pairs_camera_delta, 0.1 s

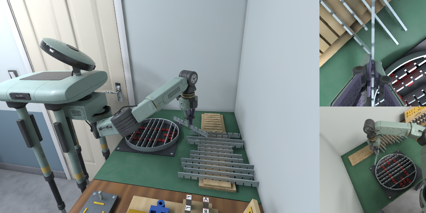R 154 87 957, 8 91 40, -81 29 -51, 4. Base. Camera 1444, -7 -91 -41

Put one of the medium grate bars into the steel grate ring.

position x=-45 y=+1 z=+2 rotation rx=+0.9 ry=+12.3 rz=+5.6 grip=-4 | base forward=+0 left=+0 turn_left=+0.0
